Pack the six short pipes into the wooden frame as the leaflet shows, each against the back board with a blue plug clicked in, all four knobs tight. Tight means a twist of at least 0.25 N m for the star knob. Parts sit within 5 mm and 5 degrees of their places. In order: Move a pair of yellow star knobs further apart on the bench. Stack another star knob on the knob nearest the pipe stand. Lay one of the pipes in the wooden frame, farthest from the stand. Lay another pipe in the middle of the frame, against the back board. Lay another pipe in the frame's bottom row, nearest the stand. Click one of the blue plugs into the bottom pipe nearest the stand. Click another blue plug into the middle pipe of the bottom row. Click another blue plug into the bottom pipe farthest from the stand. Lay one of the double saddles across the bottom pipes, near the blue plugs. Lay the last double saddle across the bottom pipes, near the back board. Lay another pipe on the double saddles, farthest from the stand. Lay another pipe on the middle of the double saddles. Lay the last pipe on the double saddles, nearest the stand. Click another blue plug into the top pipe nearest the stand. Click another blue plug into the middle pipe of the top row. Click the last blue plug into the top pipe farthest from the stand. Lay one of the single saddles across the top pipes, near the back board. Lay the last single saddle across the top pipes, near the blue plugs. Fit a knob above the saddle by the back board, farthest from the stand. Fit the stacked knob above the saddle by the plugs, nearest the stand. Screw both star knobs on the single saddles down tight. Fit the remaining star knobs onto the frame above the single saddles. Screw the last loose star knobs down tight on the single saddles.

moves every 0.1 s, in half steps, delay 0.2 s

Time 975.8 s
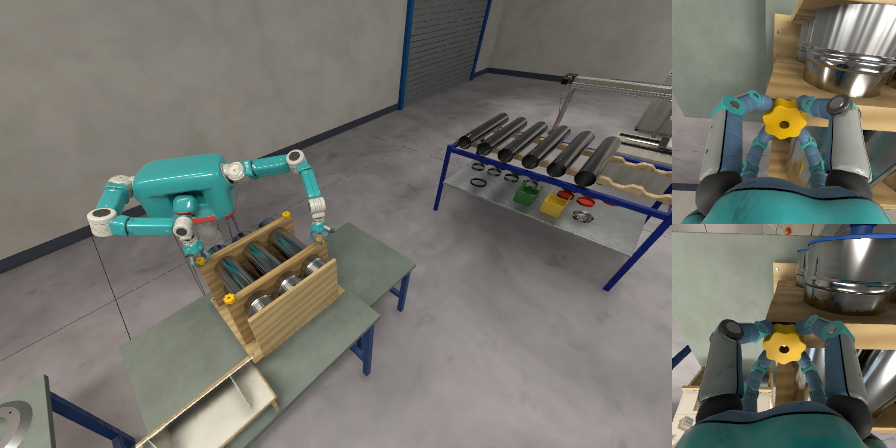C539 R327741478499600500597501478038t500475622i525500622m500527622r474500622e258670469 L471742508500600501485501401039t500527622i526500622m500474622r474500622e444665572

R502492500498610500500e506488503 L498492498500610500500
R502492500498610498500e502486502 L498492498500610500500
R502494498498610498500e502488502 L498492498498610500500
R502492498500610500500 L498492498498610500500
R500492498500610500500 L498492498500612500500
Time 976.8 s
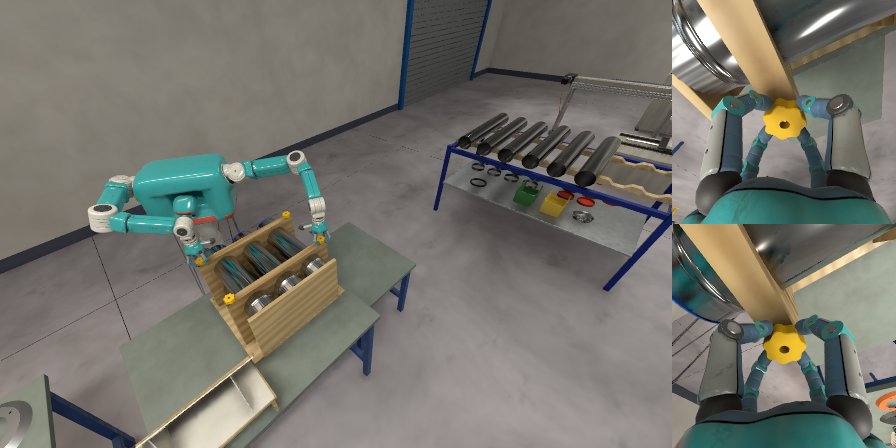C539 R328741478499600500432500427038t500475622i525500622m500527622r474500622e259665470 L471742508500600500422500562039t500527622i526500622m500475622r474500622e444666572

R498492500498522500500 Li468501481r534501480
Li468501481r534501480
Li468501481r534501480
Rt500518492i473500486m500473487r527500486 Lt500482492i474501487m500525487r527501486
Rt500506498i490500497m500490497r510500497 Lt500494498i491500497m500509497r510500497
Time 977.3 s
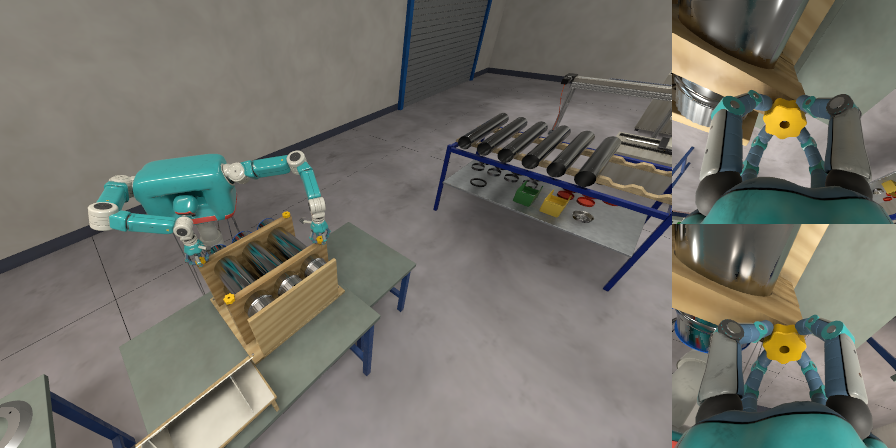C539 R328741478499600500409499458038t500475622i525500622m500527622r473500622e260664470 L470742508500600500451500587039t500527622i526500622m500475622r474500622e444666572

R498494500t500499500i501500500m500501500r499500500 Lt500501500i501500500m500499500r499500500
Rt500498500i502500500m500502500r498500500 Lt500502500i502500500m500498500r498500500
R498496502t500497500i503500500m500503500r498500500 Lt500502500i503500500m500497500r498500500
Rt500497500i503500500m500503500r497500500 Lt500503500i503500500m500497500r497500500
Rt500494500i506500500m500505500r495500500 Lm500497500
Ri506500500
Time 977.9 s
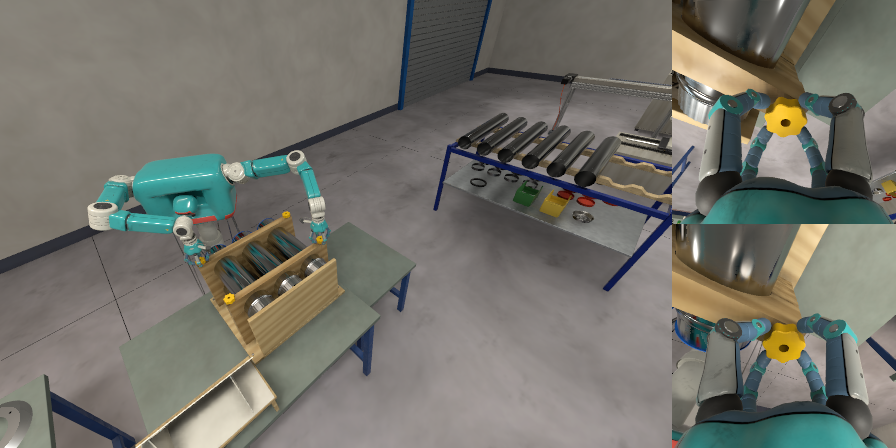C539 R328741478499600500409499458046t500471623i529500623m500531623r470500623e260663470 L470741508500600500451500587046t500531622i530500622m500471622r470500623e444666572

Li503500500m500497500r497500500
Rt500498500 Lt500501500m500496500
Lt500502501i503500501m500497501
L500500502m500498501
R500498502500494500500 L500500502500494500500r499500500
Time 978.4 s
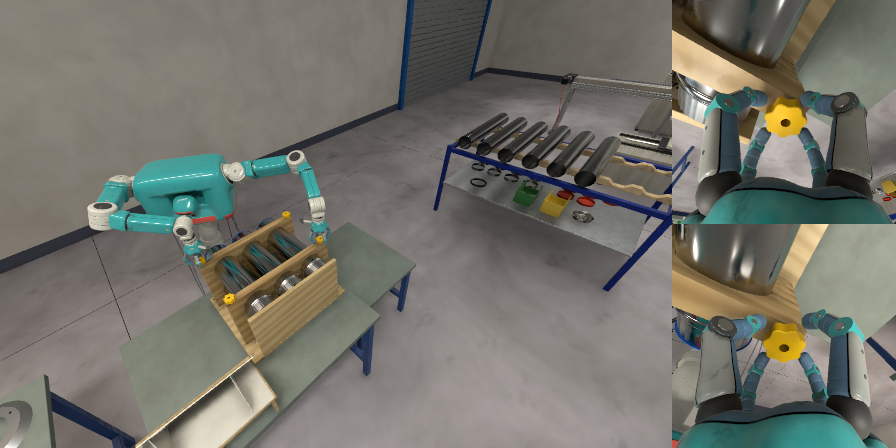C539 R328741478499600500409499458055t500466623i534500623m500534623r465500623e260663470 L470741508500600500451500587053t500533623i533500623m500467622r466500623e444666572

R500498502500464500500 L498498502500454500500i501500500m500499500
R500498500502432500500 L498498502500412500500
R498498500502418500500 L500498502500394500500
R498498500500416500500e496504499 L500498500500392500500
R500498502500416500500 L500496500500392500500
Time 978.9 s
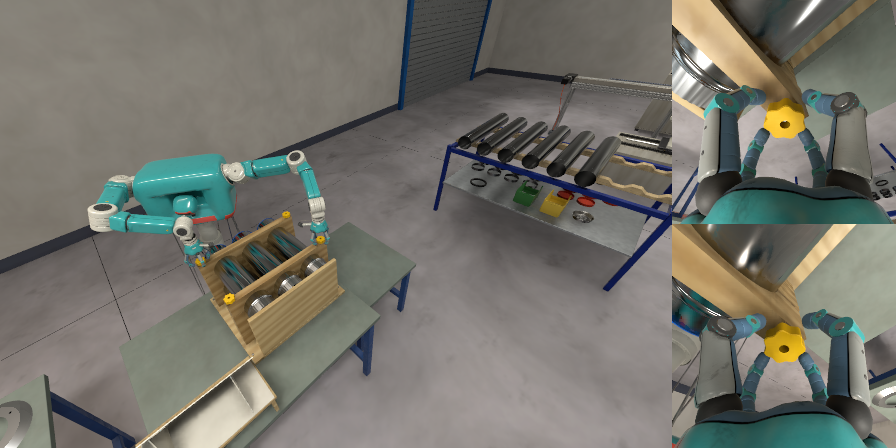C539 R328741478499600500435500424056t500466623i534500623m500535623r465500623e259666470 L470742508500600500412500548055t500534623i535500623m500465623r466500623e444666572

R500496502500416500500 L500496502500390500500
R500498502502418500500 L498496502500390500500e500492496
R498498502502418500500 L498498502500392500500
R498498502500416500500 L500496500500392500500
R500498502500416498500e496502499 L500498502500390500500
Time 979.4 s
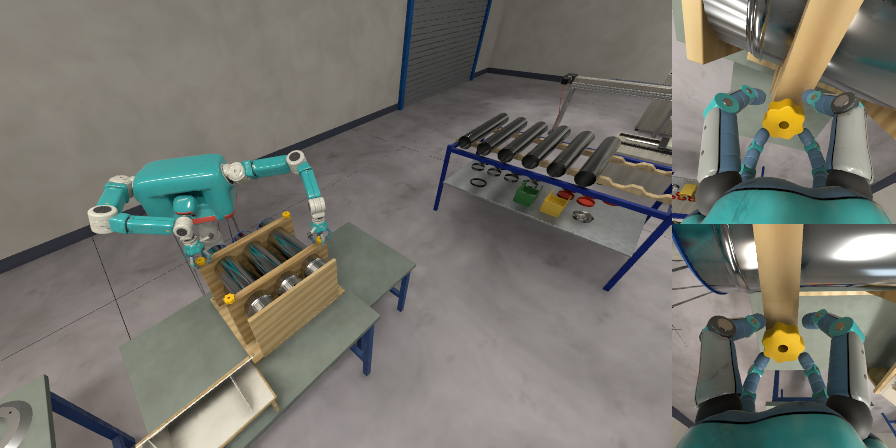C539 R328741478499600500518501402056t500466623i534500623m500535623r465500623e259668470 L470742508500600501420500441056t500534623i535500623m500465623r466500623e444665571

R500496502500416500500 L500498502500390500500
R500496500500416500500 L498496502500392500500
R500498500502416500500 L498498502500390500500
R498498500500416500500 L500498500500390498500
R500498502500416500500e498498500 L500498502500392500500
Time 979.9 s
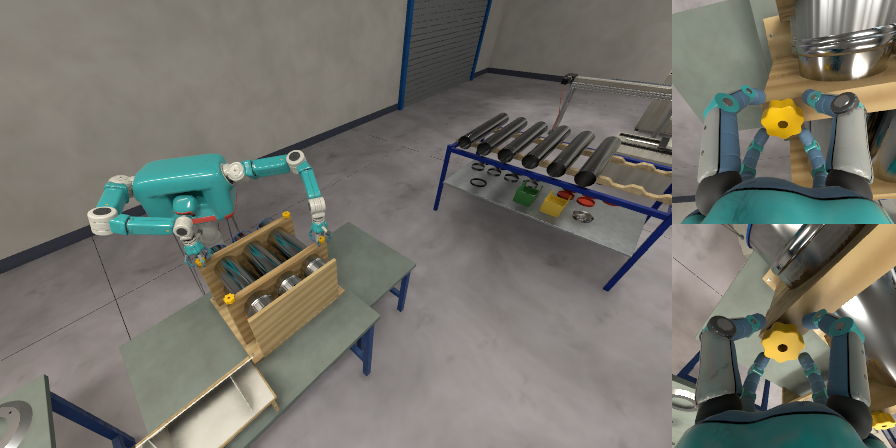C539 R328741478500600500579501438056t500466623i534500623m500535623r465500623e258669469 L470742508500600500501500400056t500534623i535500623m500465623r466500623e444665571

R500496502500416500500 L498496502500392500500
R500496502500416500500 L500496502500390500500
R498498502500416500500 L500498502500390500500
R498498502500416500500 L498498502500390500500
R500498502500416500500 L498498502500392500500
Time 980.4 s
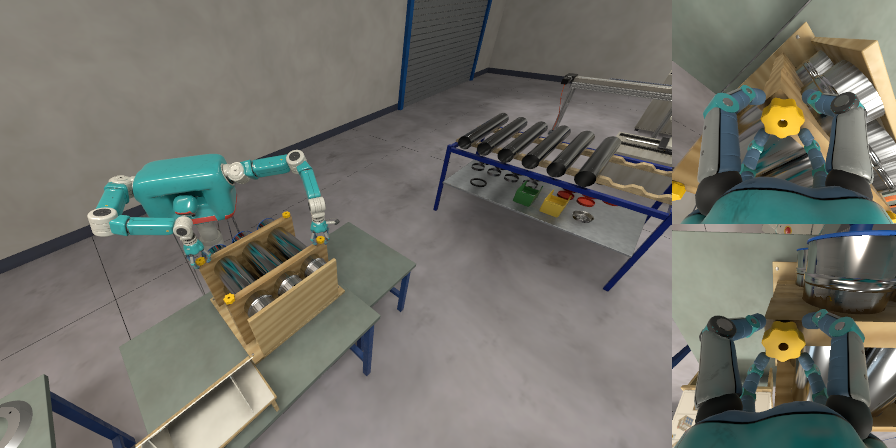C539 R328741478500600500598500522056t500466623i534500623m500535623r465500623e258670469 L470742508500600500592500460056t500534623i535500623m500465623r466500623e444665572

R500498502500416500500e500502500 L500498502500392500500
R500496502502416500500 L500496502500390500500
R500496500502418500500 L500496500500390500500e499494494
R500498500500418500500 L500498500500392502500
R498498502500416500500 L500496500500392500500
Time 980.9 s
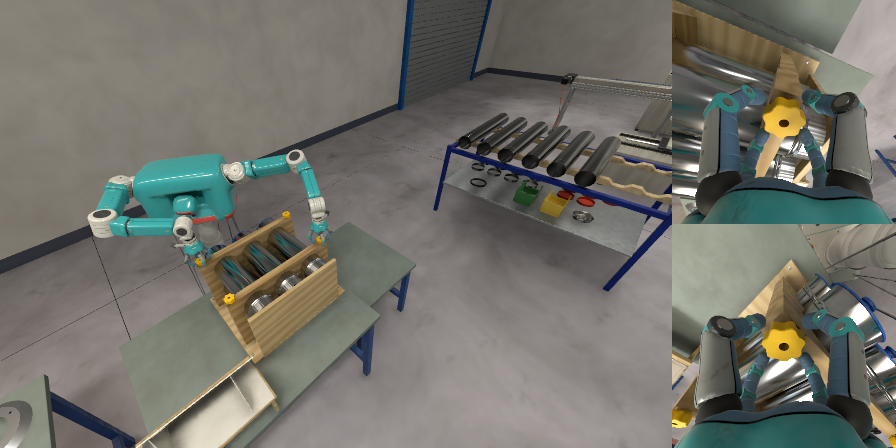C539 R328741478500600501553500585056t500466623i534500623m500535623r465500623e257672469 L470742508500600500581500559056t500534623i535500623m500465623r466500623e444664571

R499498504500416500500e500500500 L498498502500390500500
R500498502500416500500 L498498502500392500500
R500498500500422500500 L500498502500398500500
R500498502500452500500 L500498500500436500500
R500496502500482500500
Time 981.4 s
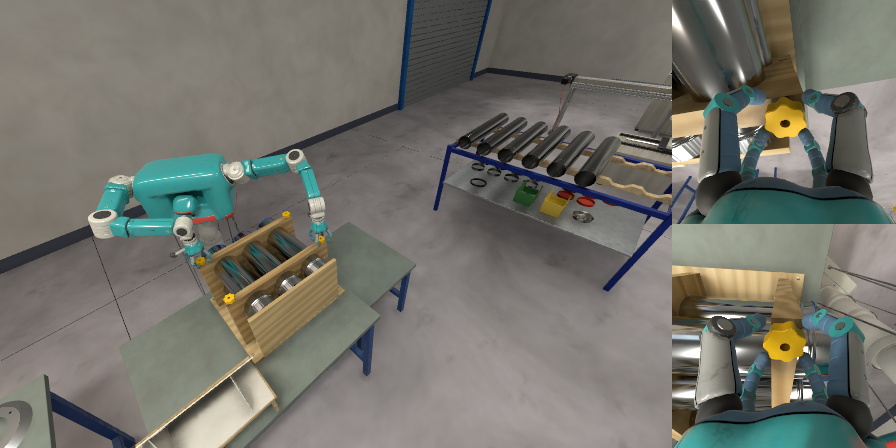C539 R328741478499600500485499599056t500466623i534500623m500535623r465500623e257673469 L470742508500600500503500600056t500534623i535500623m500465623r466500623e444664571

hold
hold
Rt500503500i496500500m500497500r504500500 Lt500495500i496500500m500504500r504500500
Rt500511500i488500500m500489500r512500500 Lt500488500i488500500m500512500r512500500
Lt500488500i488500500
Rt500505500i495500500m500495500r505500500 Lt500499500i497500500m500503500r502500500
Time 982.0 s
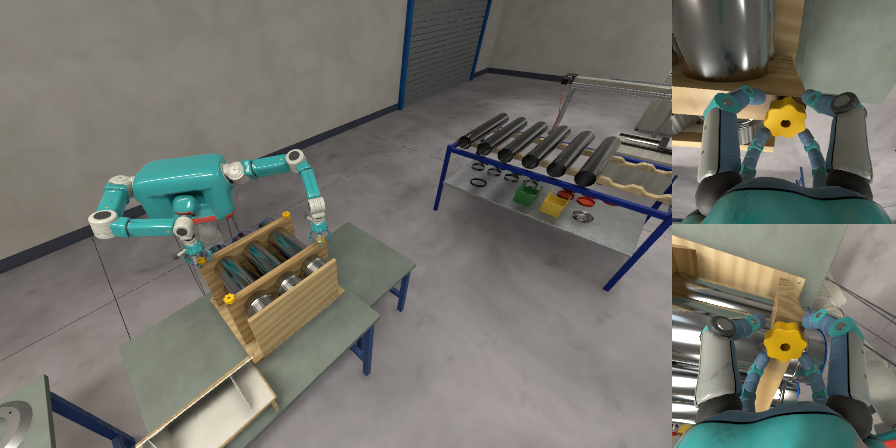C539 R328741478499600500477499597053t500467623i533500623m500533623r467500623e257673469 L470742508500600500494500600051t500532623i533500623m500467623r467500623e444664571

Rt500504497i489500495m500492496r508500496 Lt500490495i488500494m500511495r513500494
Rt500514493i476500488m500478490r522500489 Lt500480489i474500486m500525486r527500485
Rt500518491i471500485m500474487r526500486 Lt500473485i467500480m500533480r535500479
Rt500519491i469500483m500472485r528500485 Lm500531482r533500480
R498496502500506500500t500521490i466500481m500469483r530500483 L500494502500506500500i469500482m500530483
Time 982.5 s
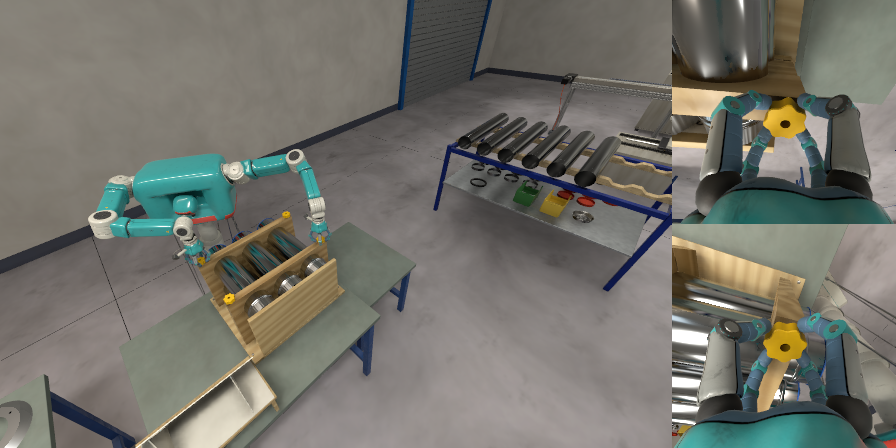C539 R328741478499600500477499597040t500474622i528500623m500527622r474500622e257673469 L470742508500600500494500600040t500528623i526500622m500475622r473500622e444664571

R500496502500530500500t500522488i465500479m500468481r531500481 L500494502500546500500m500529483
R500496502498554500500i466500480m500468482e498494500 L500494502498588500500
R500496502498566498500t500522489 L500494502498606500500
R500496502500570500500 L500494502500608500500
R500494502500570500500e502492500 L502494500500608500500e500502498
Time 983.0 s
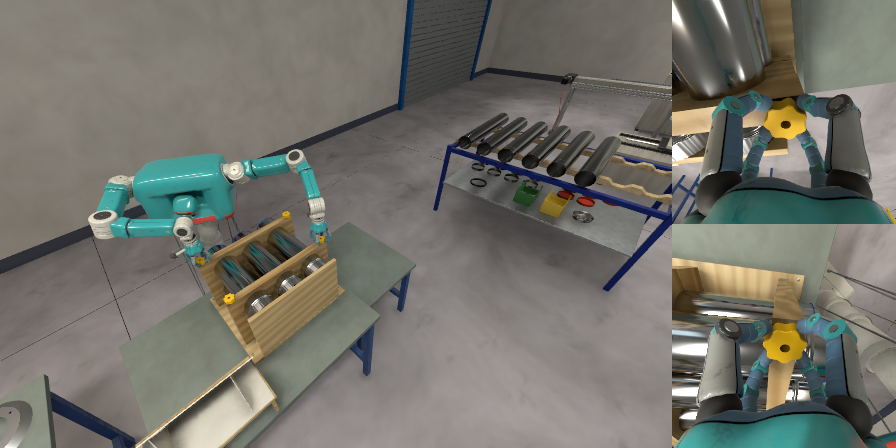C539 R328741478500600500512500599039t500474621i527500622m500526622r475500622e257673469 L470742508500600500547500588039t500528623i525500622m500475621r473500622e444664571

R500496502500570500500 L502494500498610500500
R500496502500570500500 L502494500498610500500
R500494502500568500500 L502494500500608500500
R500494502498568500500 L502494498498610500500i469501482m499529483r532501481
R500496502498570500500e504492501 L502494498498610500500i469501482m499530483r532501481
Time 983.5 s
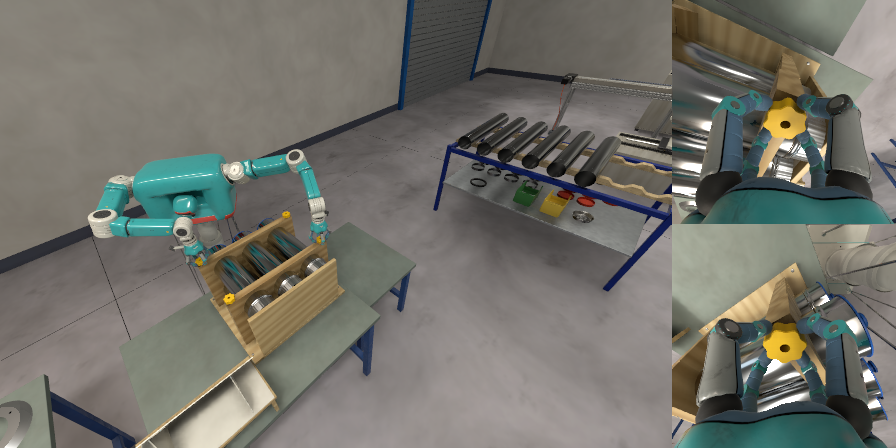C539 R328741478500600501571500571039t500474622i527500622m500526622r475500622e257672469 L470742508500600501600500505039t500528622i526500622m500475622r473500622e444665571

R500496502500570500500 L500492498498608500500i469501482m499530483r532501481
R500494502500570500500 L500492498498610500500t500475487i469501482m499530483r532501481
R502494502498570500500 L500492496498610500500i469502482m499530483r532502481
R502494504498568500500e502492502 L500492496498610500500i469502482m499530483r532502481
R502494502500568500500 L498492496498610500500i469502482m499530483r532502481
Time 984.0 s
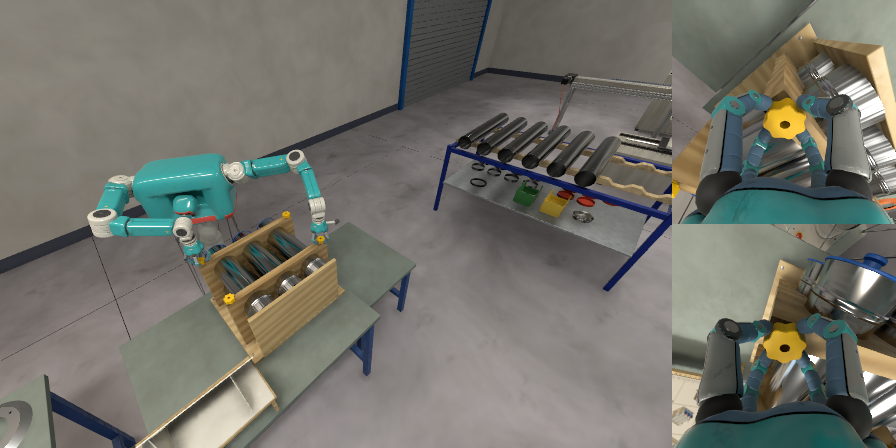C539 R327741478499600500599501512039t500474622i527500622m500526622r475500622e258671469 L470742509500600501554501416039t500527622i526500622m500475622r473500622e444665572

R502494502500570500500 L498492496498610500500i469502482m499530483r532502481
R502494502498570500500e502492502 L498492496498610500500i469502482m499530482r532502481
R502494502498568500500 L498492498498610500500i469502482m499530482r532502481
R502494502500568498500 L498492498498608500500i469502482m499530482r532502481
R502494502500570498500 L498492498500608500500i469502482m499530483r533502481e500496496
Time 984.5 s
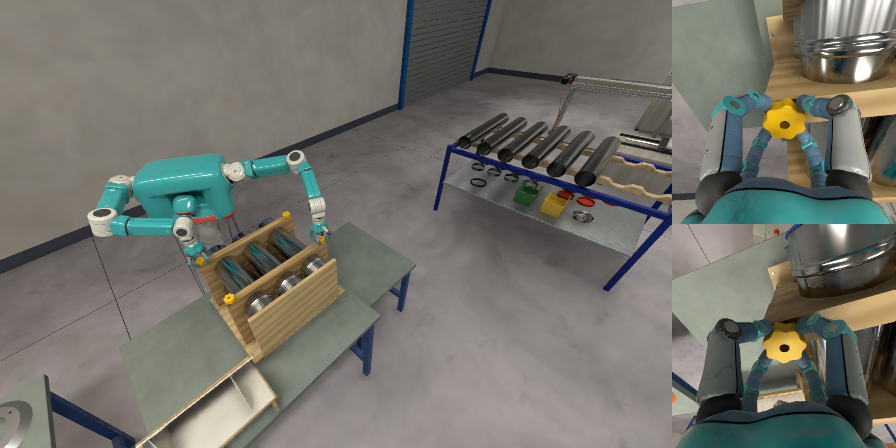C539 R327741478499600500586501449039t500474622i527500622m500526622r475500622e258670469 L471742508500600500454501411039t500527622i526500622m500475622r473500622e444666572

R502494502498570500500e506490503 L496492499500610500500i469502482m499530483r533502481e500494496
R502494502498570500500 L496492499498610500500i469502482m499530483r533502481
R502494502500570500500 L496492499498610502500i469502482m499530483r533502481
R502494502500570500500 L496492499500610502500i469502482m499530483r533502481
R502494502498570500500e506490503 L496492500500610500500i469502482m499530483r533502481
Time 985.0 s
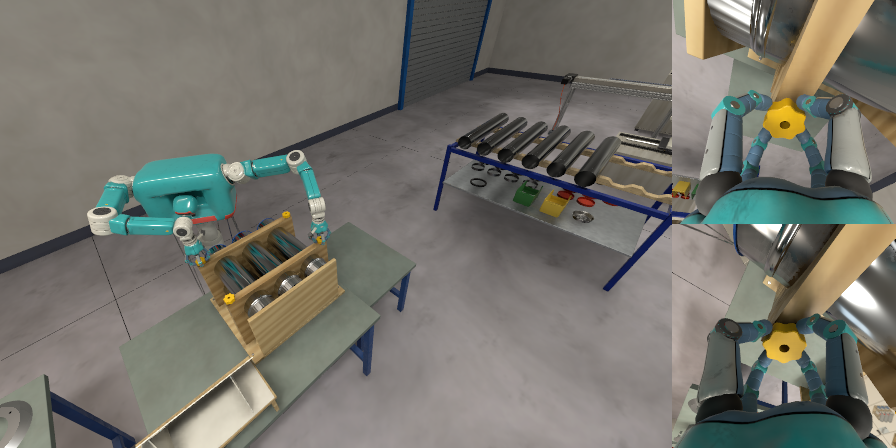C539 R327742478500600500542500409039t500474622i527500622m500526622r474500622e258669469 L471742508501600500401501484039t500527622i526500622m500475622r473500622e444666572

R502494502498570500500 L496492500500610500500i469502482m499530483r533502481
R502494502500570500500 L498492500500610500500i469502482m499530483r533502481
R502494500500566498500 L498492500500602500500i469502482m499530483r533502481
R502494500500542500500 L498492500500562500500i469502482m499530483r533502481
L498492502500522500500i469503482m499530483r533503481
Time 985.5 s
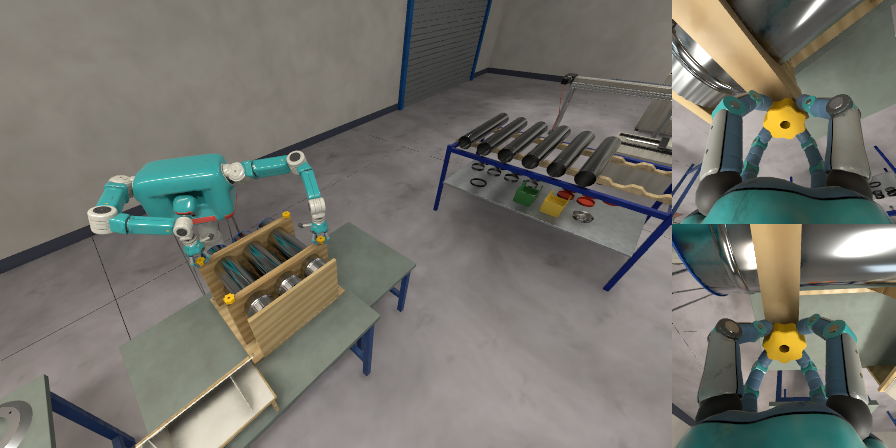C539 R327742478499600501478500402039t500474622i526500622m500526622r474500622e258667469 L471742508500600500436500577039t500527622i526500622m500475622r473500622e444666572

R502494500500506500500 Li469503482m499530483r533503480
Ri468499481m501468482r532499481 Li469503482m499530483r533503480
Lt500480491i476502488m499524488r526502487
Lt500493498i491501497m500509497r510501497
Lt500501500i501500500m500499500r499500500
Lt500502500i502500500m500498500r498500500
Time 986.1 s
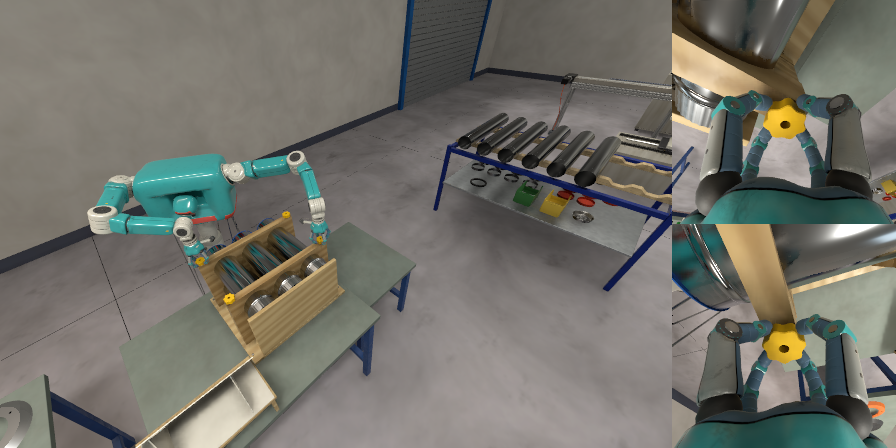C539 R328742478499600501468500405038t500474622i526500622m500526622r474500622e259667470 L470742508500600500451500587041t500529623i526500622m500474622r472500623e444666572

Ri468499482r532499482 Lt500503500i503500500m500497500r498500500
Ri468499482r532499482 Lt500503500i504500500m500497500r497500500
Ri468499482r532499482 L500500502i503500500m500497500
Ri468499482r532499481 L500500502
Ri468499482r532499481 Lt500501500i503500500m500497500r498500500
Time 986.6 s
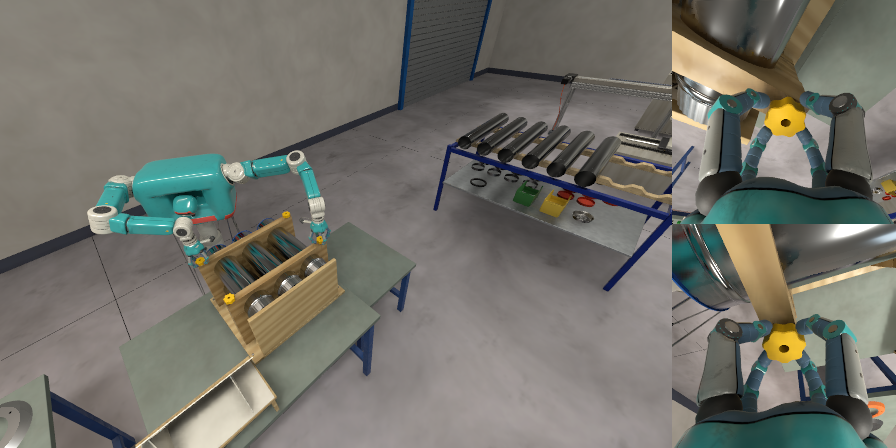C539 R328742478499600501468500405038t500474622i526500622m500526622r474500622e259667470 L470742508501600500451500587049t500533623i531500622m500470622r468500623e444666572

Ri468499482r532499481 Lt500501500m500496501r498500500
Ri468499482r532499481 Lt500501500i503500501
Ri468499482r532499481 Lt500501500
Ri468499482r532499481 L500500502500492500500r499500500
Ri468499482r532499481 L500500502500456500500m500499500
Ri468498482r532498481 L500498502498418500500
Ri468498482r532498481 L500498502498402500500
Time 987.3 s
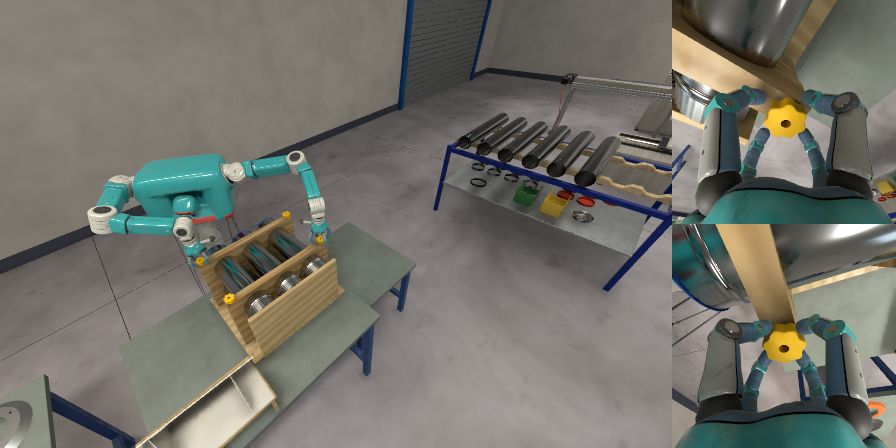C539 R328742478499600501468500405038t500474622i526500622m500526622r474500622e259667470 L470742508501600501439500579055t500534623i534500623m500466623r466500623e444666572

Ri468498482r532498481 L500498502500398500500
Ri468498482r532498481 L500498502500398500500
Ri468498482r532498481 L500496502500398500500
Ri468498482r532498481 L500498502500398500500
Ri468498482r532498481 L500498502500398500500e499492494
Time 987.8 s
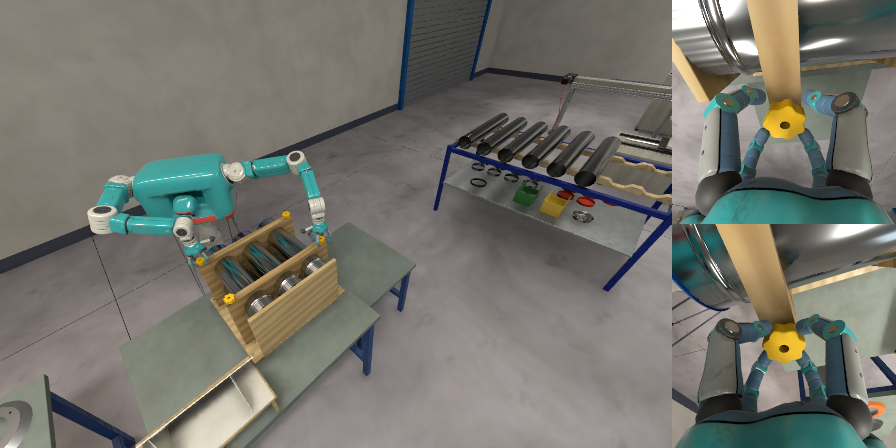C539 R328742478499600501468500405038t500474622i526500622m500526622r474500622e259667470 L470742508501600500400501495055t500534623i534500623m500465623r466500623e444666572

Ri468498482r532498481 L500498502500398500500
Ri468498482r532498481 L500496500498398500500
Ri468498482r532498481 L500498502500398500500
Ri468498482r532498481 L500498504500404500500
Ri468498482r532498481 L498498502500440500500
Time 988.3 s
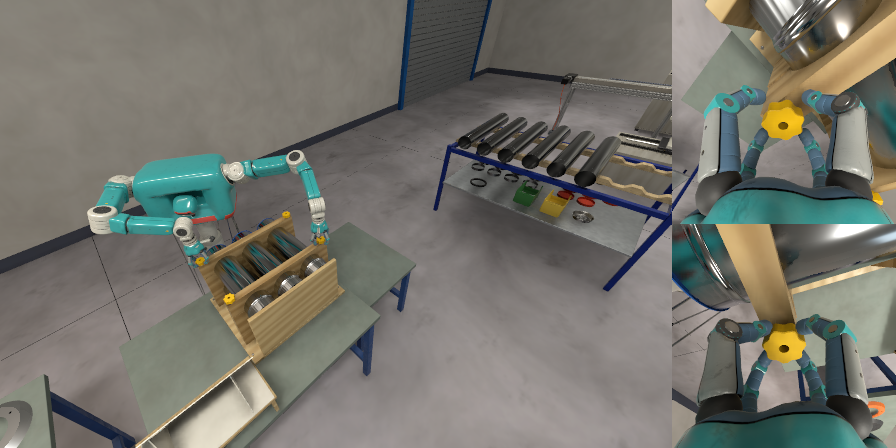C539 R328742478499600501468500405038t500474622i526500622m500526622r474500622e259667470 L470742508500600501456501410055t500534623i534500623m500465623r466500623e444665571

Ri468498482r532498481
Ri468498482r532498481
Ri468498482r532498481
Ri468498482r532498481 Lt500496500i496500500m500504500r504500500
Ri468498482r532498481 Lt500488500i488500500m500512500r511500500
Ri468498482r532498481 Li488500500m500512500r511500500
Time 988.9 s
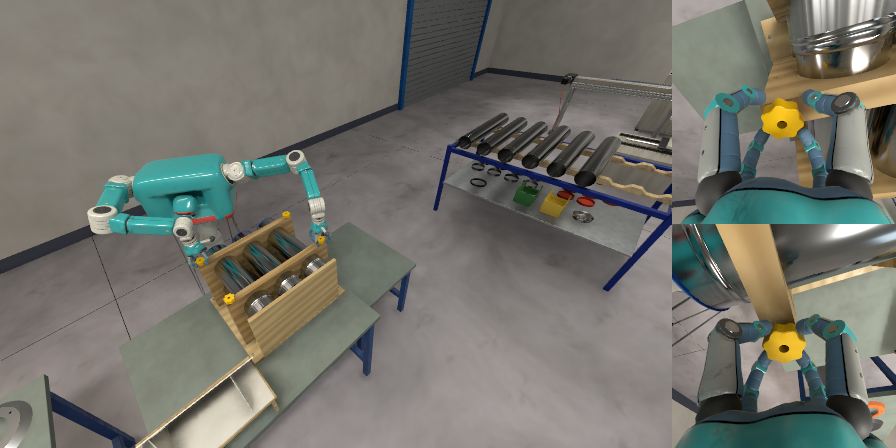C539 R328742478499600501468500405038t500474622i526500622m500526622r474500622e259667470 L470742508500600501472501404052t500532623i533500623m500467623r467500623e444665571

Ri468498482r532498481 Lt500497499i495500499m500505499r504500499
Ri468498482m499468481r532498481 L500498502t500493496i485500493m500516493r513500494
Ri468498482m499468481r532498481 Lt500483491i472500485m500529485r526500487
Ri468498482m499468481r532498481 Lr525500487
Ri468498482m499468481r532498480 Lt500481491i470500484m500530484r528500486
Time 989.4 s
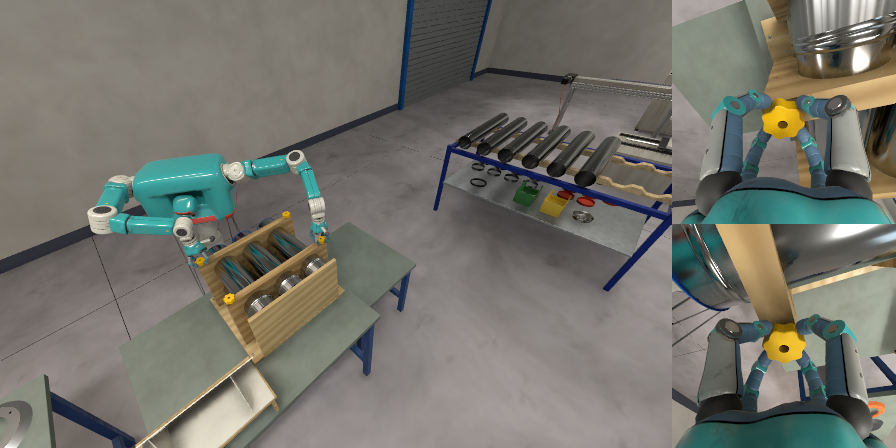C539 R328742478499600501468500405038t500474622i526500622m500526622r474500622e259667470 L470742508500600501472501404039t500525622i527500623m500473623r474500622e444665571

Ri468498482m499468481r532498480 L500496500498506500500t500479489i468500481m500533481r530500483
Ri468498482m499468481r532498480 L500496500498542500500t500478488i466500479m500534479r532500481
Ri468498482m499468481r532498481 L500496502500582500500
Ri468498482m499468481r532498481 L500494500500600500500i467500480m500534480
Ri468498483m499468482r532498481 L500494500500602500500
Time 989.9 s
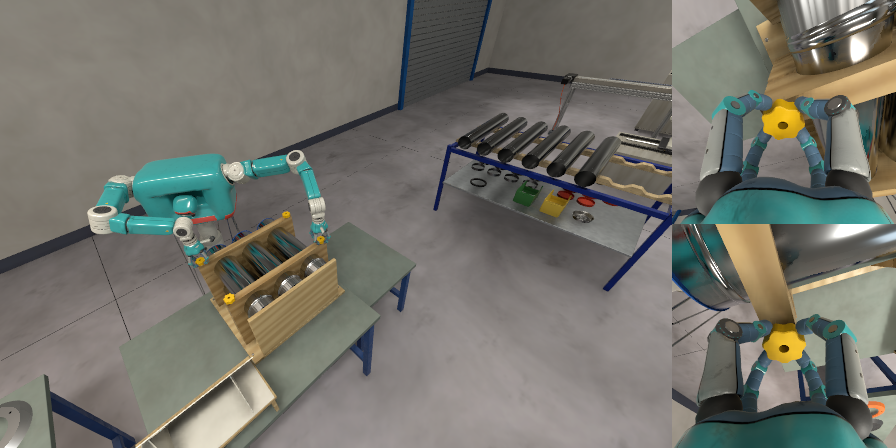C539 R328742478499600501468500405038t500474622i526500622m500526622r474500622e259667470 L470742508500600500443500418038t500524622i526500622m500473622r475500622e444665571

Ri469498483m499468482r532498481 L500494500498602500500
Ri468498482m499468481r532498480 L500494500498602500500
Ri468498482m499468481r532498481 L502494500498602500500
Ri468498482m499468481r532498481 L502494498498596500500
Ri468498482m499468481r532498480 L500494498498560498500
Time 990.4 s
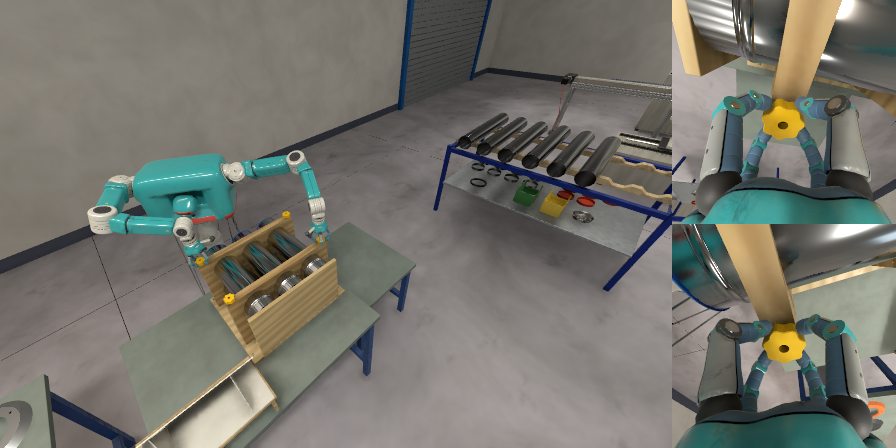C539 R328742478499600501468500405038t500474622i526500622m500526622r474500622e259667470 L470742508500600501400500509038t500525622i526500622m500473622r474500622e444666572

Ri468498482m499468481r532498480 L500494498500522498500
Ri469498482m499468481r532498480 L502494498500506500500
Ri469498482m499468481r532498480
Ri468497482m499468481r532498480
Rt500517492i475498488m499475487r526498487 Lt500483492i474500486m500527486r525500487
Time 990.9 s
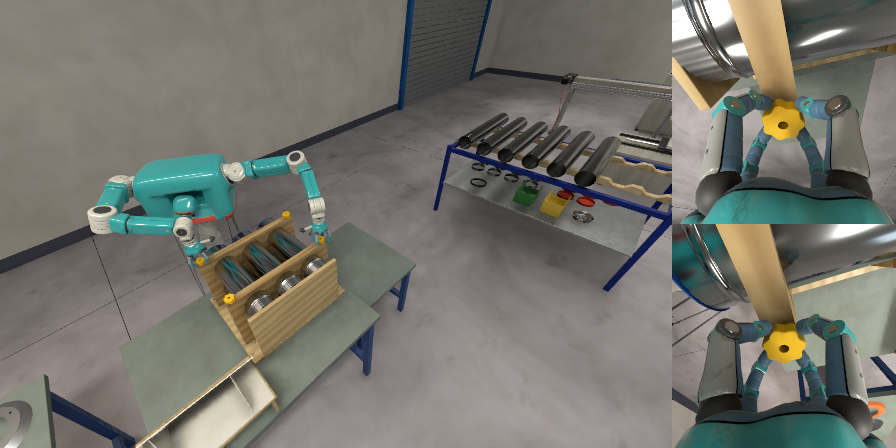C539 R328741478500600501468500405039t500474622i526500622m500527622r474500622e259667470 L470742508500600501403500525039t500525622i526500622m500473622r474500622e444666572

Rt500506498i491499497m500491497r509499497 L500496498t500494498i490500497m500510497r509500497
R500496500500502500500t500499500i501500500m500501500r499500500 L500496500500502500500t500501500i501500500m500499500r499500500
Rt500498500i502500500m500502500r498500500 L500498500t500502500i502500500m500498500r498500500
R498494500500500500500t500497500i503500500m500503500r498500500 L500496500500502500500t500503500i503500500m500497500r497500500
R498476500t500496500i504500500m500503500r497500500e500480502 L500476502500500500500t500503500i504500500m500496500r497500500
R500454502t500489500i510500500m500509500r490500500 L500452502t500511500i510500500m500490500r490500500
R498434502t500491501i510500501m500509501 L499432504t500510500i510500500
R498420502 L499420504t500508501r492500501
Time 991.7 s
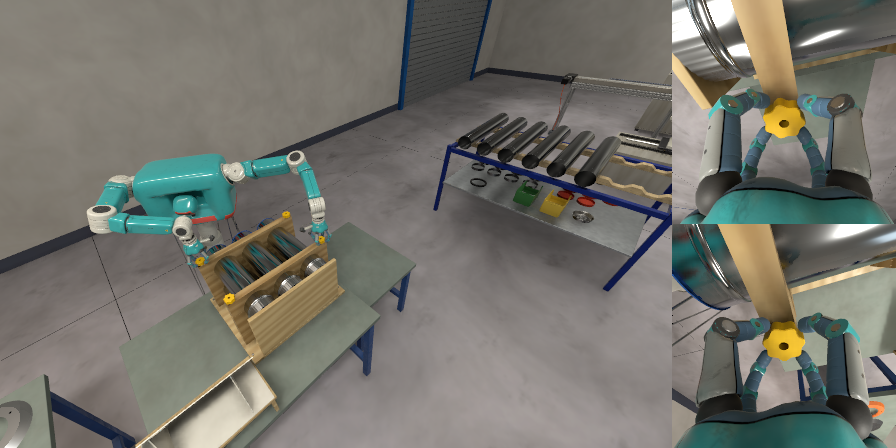C539 R328738478500600501468500405048t500469622i530500622m500530622r470500623e258663470 L470739508500600501403500525047t500529622i530500623m500469623r470500622e444665573

R498416500t500497501m500504501 L498416502
R500418502 L500418502
R500428502 L500428502
R500444502m500501500 L500444502
R500468502 L500468502
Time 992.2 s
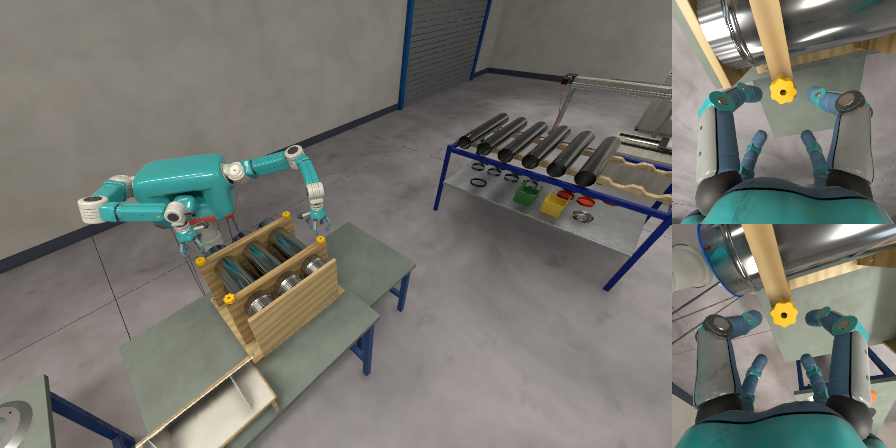C539 R328715478500600501468501405065t500460623i539500623m500539623r461500623e256653471 L470716508500600501403500525065t500539623i539500623m500461623r461500623e442659575

hold
R500496500
hold
hold
hold
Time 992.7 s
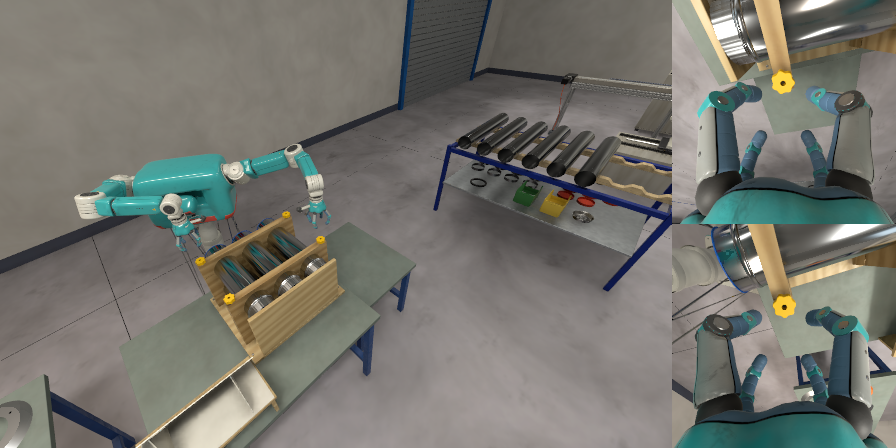C539 R328711478500600501468501405066t500460623i539500623m500539623r461500623e256651472 L470712508500600501403500525065t500539623i539500623m500461623r460500623e442658575

hold
hold
hold
hold
hold
